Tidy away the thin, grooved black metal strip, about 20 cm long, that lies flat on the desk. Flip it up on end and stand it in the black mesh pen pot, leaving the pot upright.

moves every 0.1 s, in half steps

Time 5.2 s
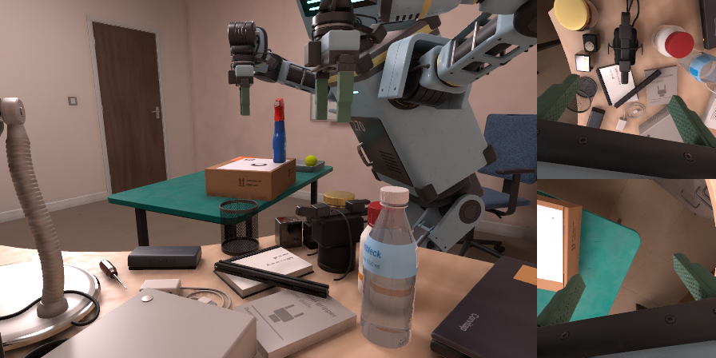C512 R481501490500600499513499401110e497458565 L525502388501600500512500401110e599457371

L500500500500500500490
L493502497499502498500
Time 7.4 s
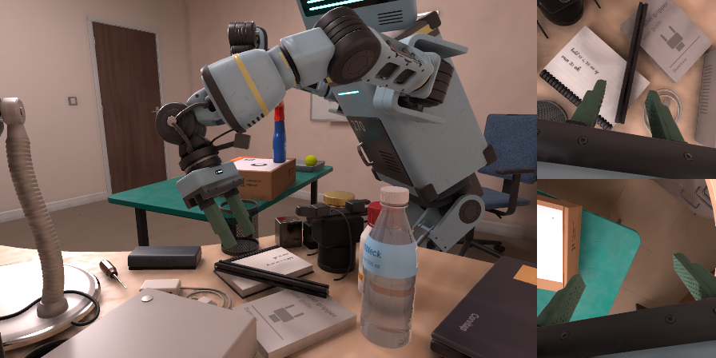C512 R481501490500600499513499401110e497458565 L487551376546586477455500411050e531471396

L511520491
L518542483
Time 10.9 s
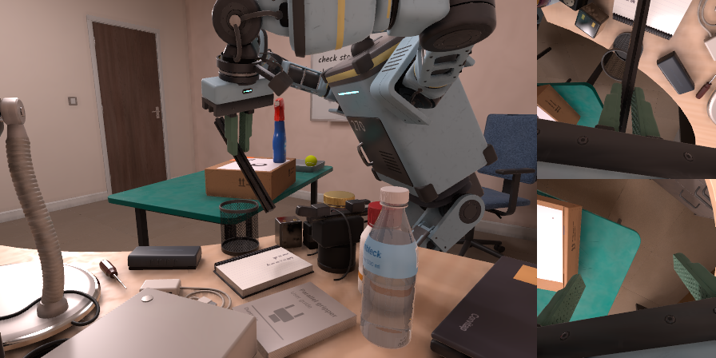C512 R481501490500600499513499401110e497458565 L485515395492592538420517443014e566462374

L497474538527512523500
L497478538527512523500
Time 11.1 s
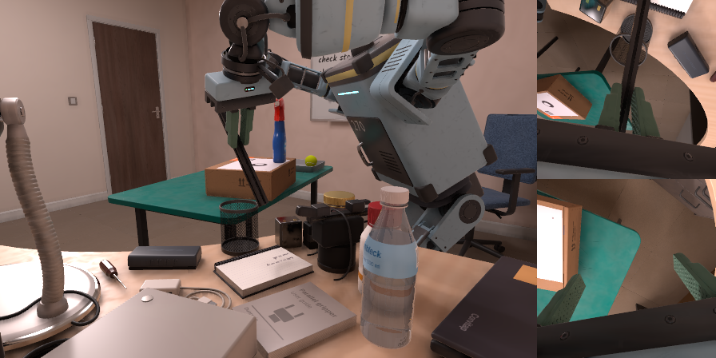C512 R481501490500600499513499401110e497458565 L484512399486587548416515448014e569464373

L497482536526514521500
L500484532526514521500
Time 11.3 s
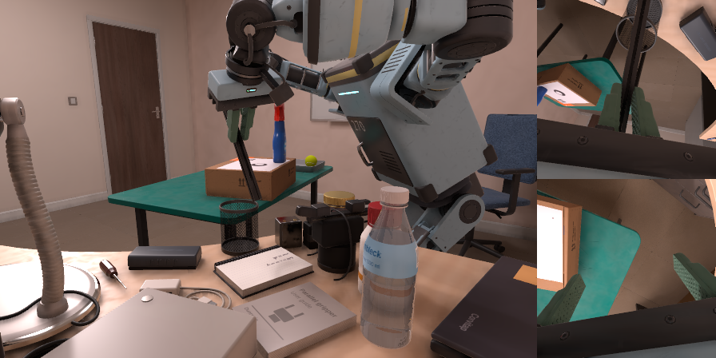C512 R481501490500600499513499401110e497458565 L484510402483582555413513453014e571466372

L498484530526514521500
L500488524526514521500
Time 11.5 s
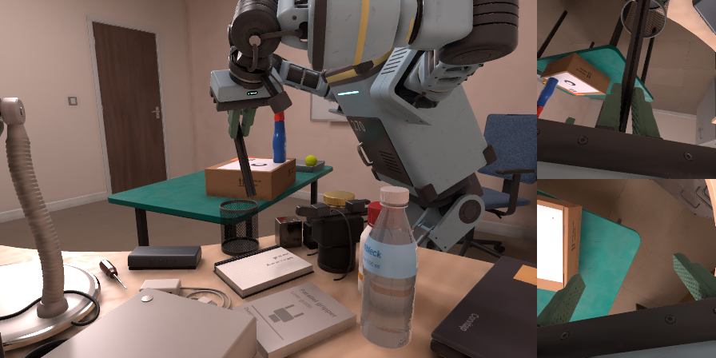C512 R481501490500600499513499401110e497458565 L484508407479573565409510460014e572468371

L499492520526514521500
L498496516526512521500
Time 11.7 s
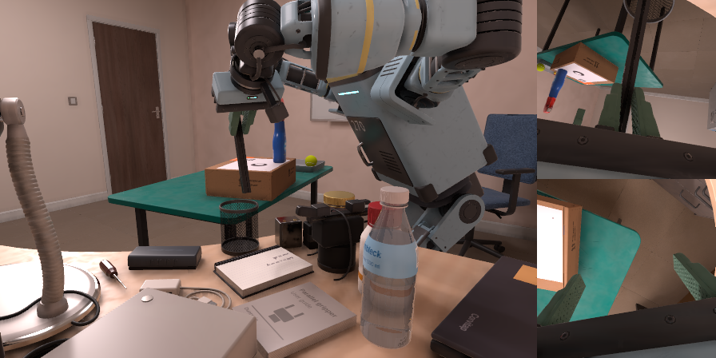C512 R481501490500600499513499401110e497458565 L484507408478566571407507465014e573470370

L499498510521510517500
L502498506516508513500
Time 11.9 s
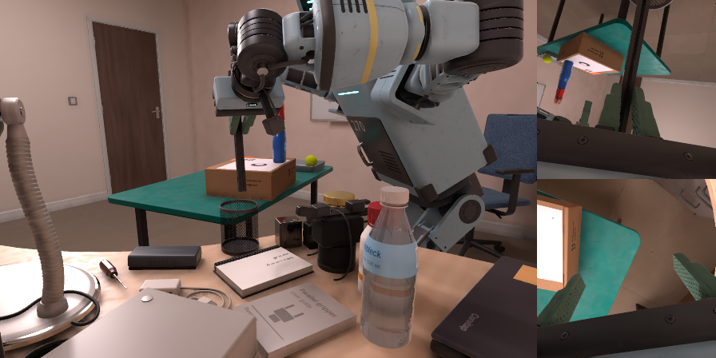C512 R481501490500600499513499401110e497458565 L484507410476556579405502470014e573472370

L501498504510504508500
hold
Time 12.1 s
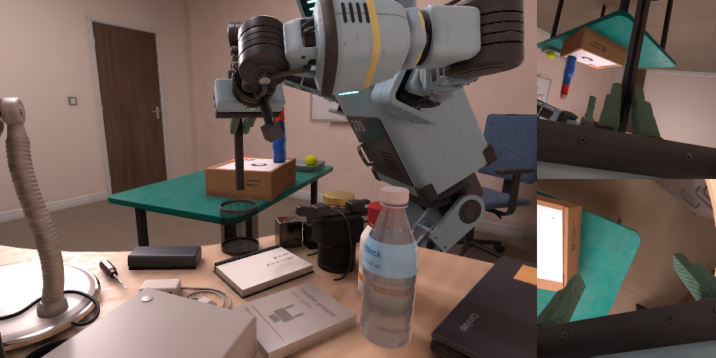C512 R481501490500600499513499401110e497458565 L484507411476552582404500472014e574473370

hold
hold
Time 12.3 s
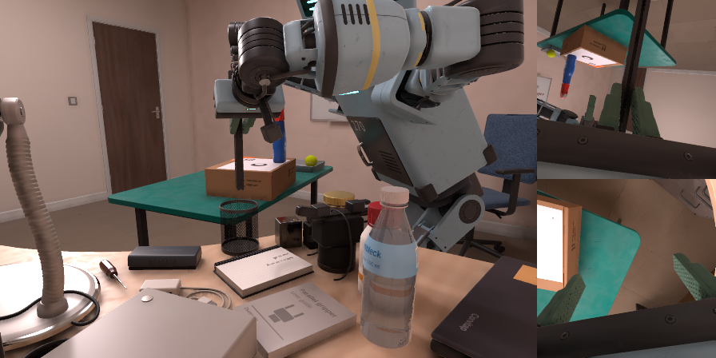C512 R481501490500600499513499401110e497458565 L484507411476552582404500472014e574473370

L500524500
L500552500
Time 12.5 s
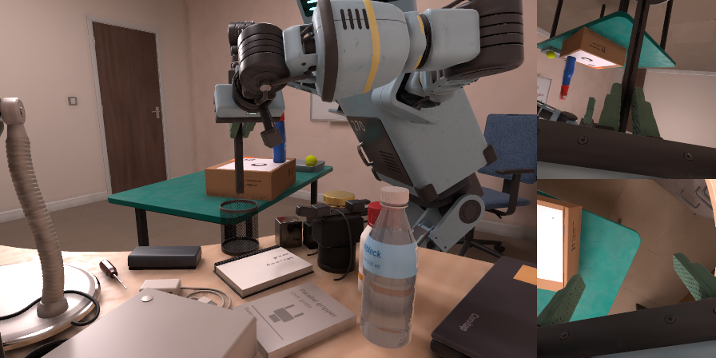C512 R481501490500600499513499401110e497458565 L484511411476552582404500472014e573474370

L501574502
L498584501
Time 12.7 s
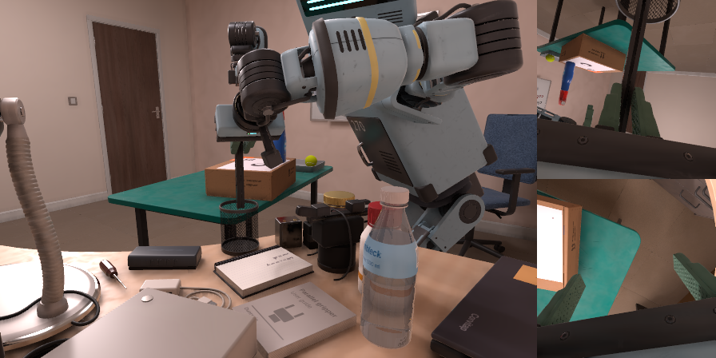C512 R481501490500600499513499401110e497458565 L484517411476552582404500472014e573475370

L500584500
L500578500
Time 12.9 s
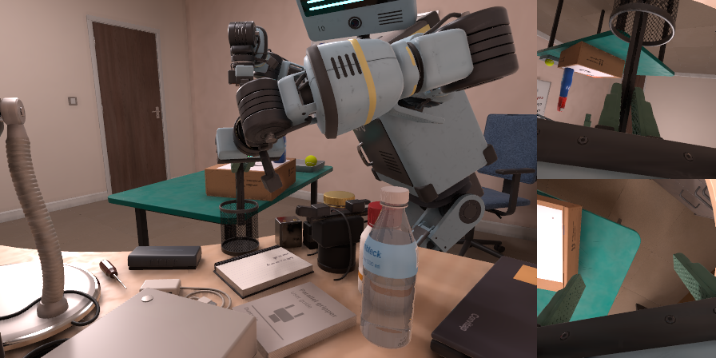C512 R481501490500600499513499401110e497458565 L484528411476551582404500472014e571478370

L500562500
L500546500
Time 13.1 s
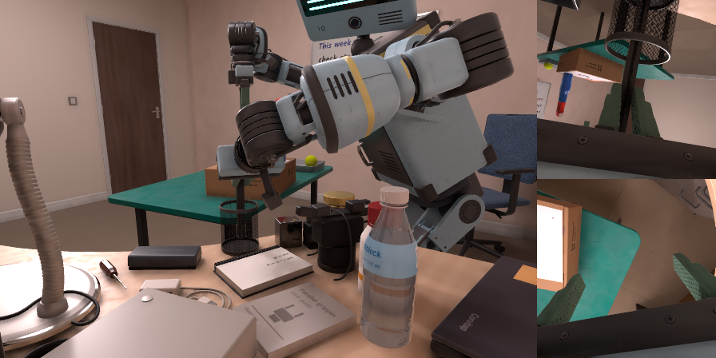C512 R481501490500600499513499401110e497458565 L484534411476551582404500472014e569479371

L500530500
L501520502
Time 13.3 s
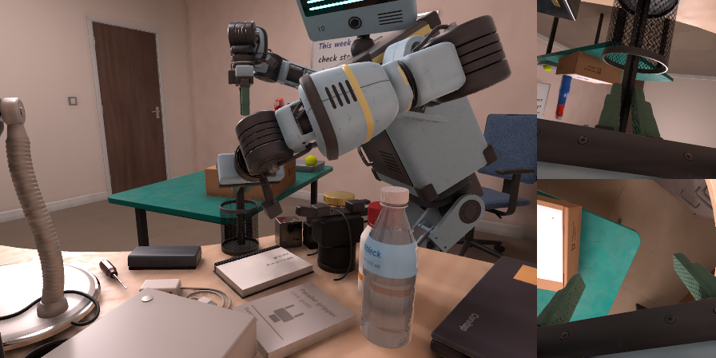C512 R481501490500600499513499401110e497458565 L484537411476552582404500472014e569480371

L500510500
hold
